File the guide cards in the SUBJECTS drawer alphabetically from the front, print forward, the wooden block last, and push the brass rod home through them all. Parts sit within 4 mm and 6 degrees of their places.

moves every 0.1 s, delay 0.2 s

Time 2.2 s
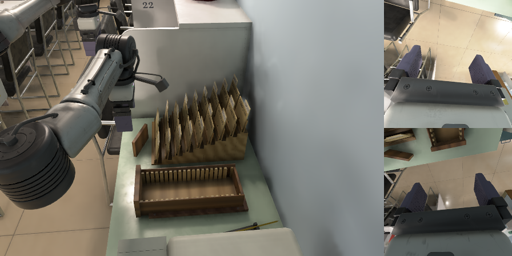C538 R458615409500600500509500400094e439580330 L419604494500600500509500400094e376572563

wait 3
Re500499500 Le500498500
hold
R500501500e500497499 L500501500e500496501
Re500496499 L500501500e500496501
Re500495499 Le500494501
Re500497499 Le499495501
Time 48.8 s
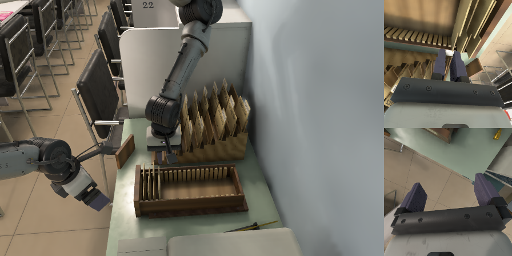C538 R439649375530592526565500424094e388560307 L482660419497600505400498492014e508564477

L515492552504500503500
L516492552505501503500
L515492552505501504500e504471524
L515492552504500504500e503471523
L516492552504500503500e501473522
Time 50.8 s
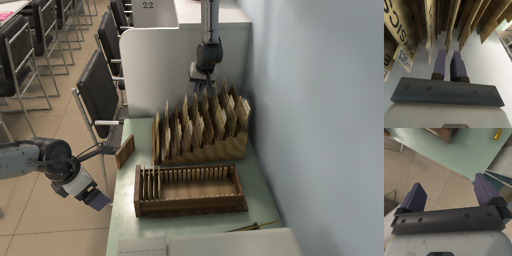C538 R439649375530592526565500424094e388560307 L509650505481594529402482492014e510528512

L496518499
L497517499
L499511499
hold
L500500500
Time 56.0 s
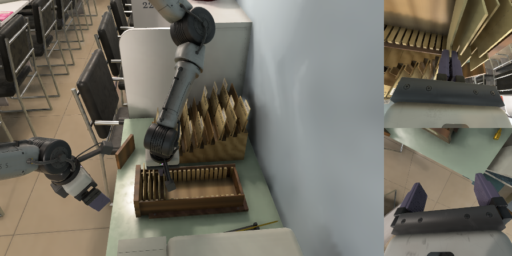C538 R439649375530592526565500424094e389560307 L480673416498595531400501491003e501575460

hold
hold
hold
hold
L500492500e506495501
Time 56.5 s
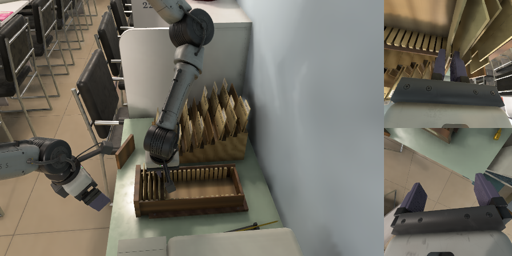C538 R439649375530592526565500424094e389560307 L480674416498595531400501491014e501576459

L500484501e510490504
L505473504499500501500
L510466509498500501500
L521469519496500502500
L531476529495500503500
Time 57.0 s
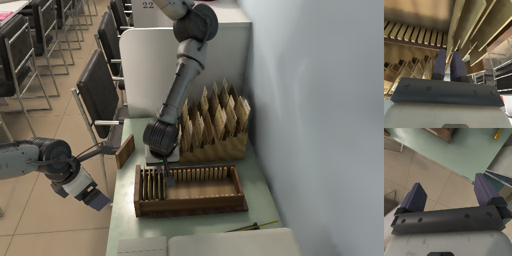C538 R439649375530592526565500424094e388560307 L480667417498595530400500492014e505572462

L537482534494499503500
L539484534493499503500
L538485534493499504500
L538484535493500504500
L538484535493500503500
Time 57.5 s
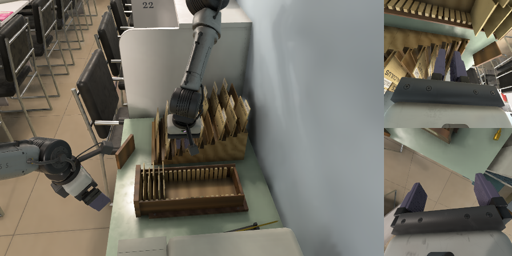C538 R439649375530592526565500424094e388560307 L496654431493598521401495491014e513556481

L538484534493499503500
L538484534493499503500
L538485534493499503500
L536487533493499503500
L532490529494500502500
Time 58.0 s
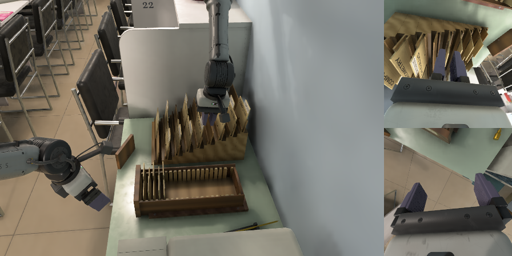C538 R439649375530592526565500424094e388560307 L517646448487599508401487491014e515539498

L521498520496500502500
L511505511498500501500
L504506504
hold
hold
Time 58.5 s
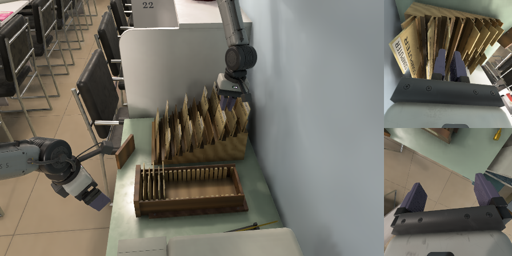C538 R439649375530592526565500424094e388560307 L531643461483598499402482492014e514532504

hold
hold
hold
L499504500e502500497
L498508500
L498513499499500500500
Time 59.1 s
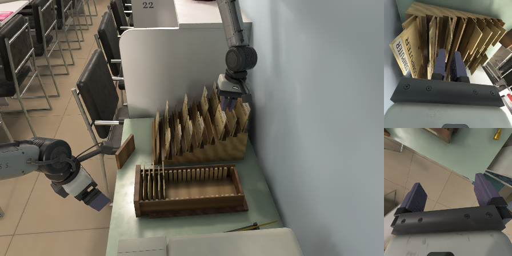C538 R439649375530592526565500424094e388560307 L531643461483599499402483492014e514533504

L497517499
L496516499
L497510500
L500505500
hold
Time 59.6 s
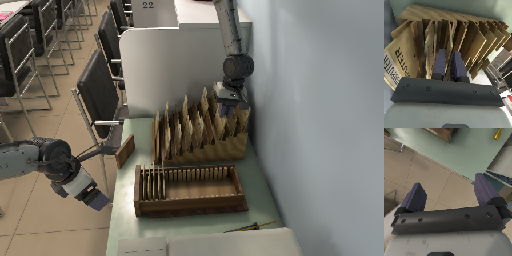C538 R439649375530592526565500424094e388560307 L530651461483598498402482492014e514537501

L500500500
L499499500500500500486
hold
L500500500
hold
hold
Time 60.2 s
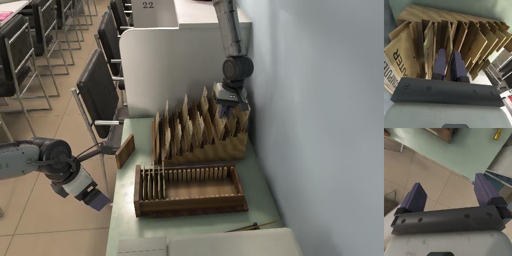C538 R439649375530592526565500424094e388560307 L530651461483598498402483492014e514538501

hold
hold
hold
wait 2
L501493500
L501483500
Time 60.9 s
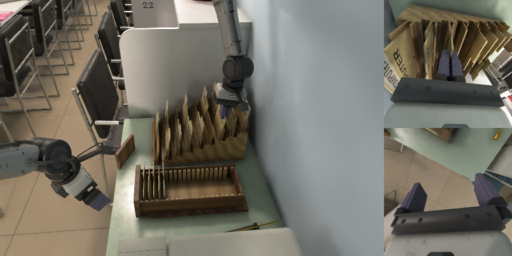C538 R439649375530592526565500424094e388560307 L530651461483598498402483492003e514538501

L502468498
L499458494
L492457484500500499500
L482464474500500498500
L473479464501500497500
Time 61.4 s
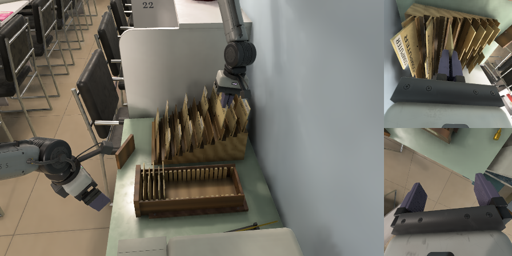C538 R439649375530592526565500424094e388560307 L530637459483599499402483492003e514529505

L468494458501500497500
L465504455500500497500
L465509456500500497500e507525476
L466513458500500497500
L467516458500500496500
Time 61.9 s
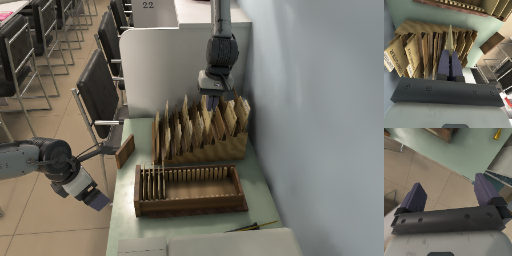C538 R439649375530592526565500424094e388560307 L514630440489599499401489492003e515530503

L467520459500500496500
L468523460500500497500
L470525462500500497500
L471527463500500497500
L473529466501500497500
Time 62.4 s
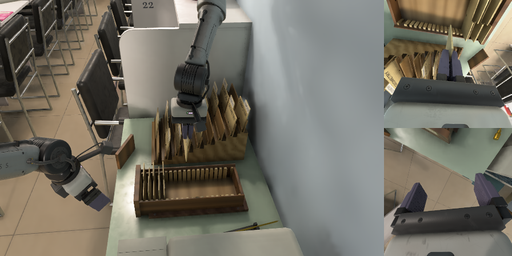C538 R439649375530592526565500424094e389560307 L496641418495600500400495492003e516548487

L476530470501500497500e488530465
L485525481500500498500
L494518491
L499510499
L499503500
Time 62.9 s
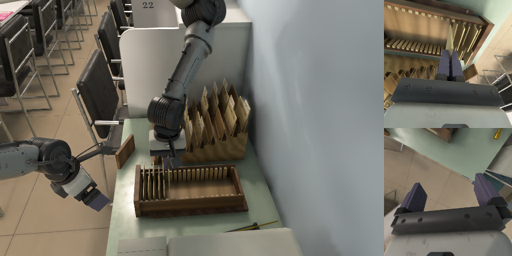C538 R439649375530592526565500424094e389560307 L484655404500600500400500491003e510565469

hold
hold
L501506500
L501513500500500499500
L500519500
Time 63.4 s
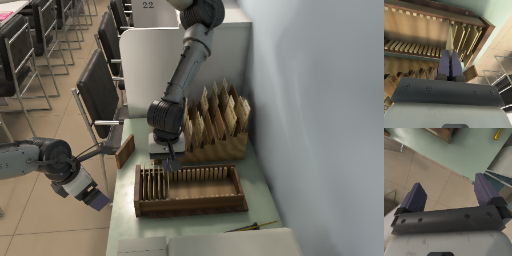C538 R439649375530592526565500424094e389560307 L484657404500600500400500492003e508567468

L500522500
L500526500
L500528500
L499525500
L500518500500500500511
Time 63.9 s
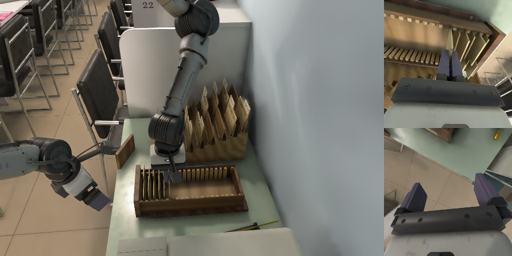C538 R439649375530592526565500424094e388560307 L484668404500600500400500491003e505571465

L501509501
L500503500
hold
hold
hold
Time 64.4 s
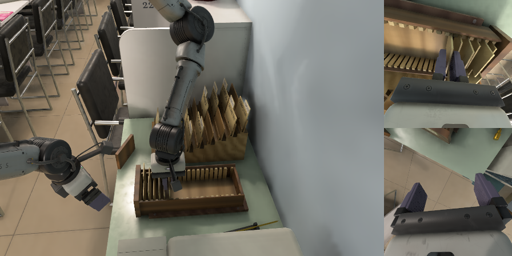C538 R439649375530592526565500424094e389560307 L484675404500600500400500492014e501575463

hold
hold
L500499500
L500492500
L500484501
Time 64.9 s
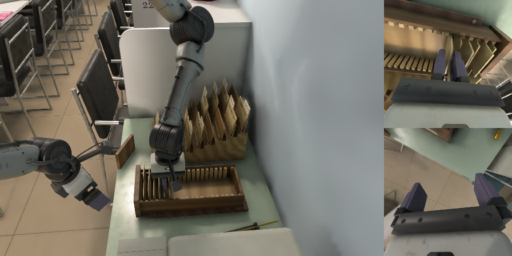C538 R439649375530592526565500424094e388560307 L484675404500600500400500492014e501575463

L502474507e513485512
L503468516501500501500
L505473532503500502500
L506484547504501503500
L506492556505501504500
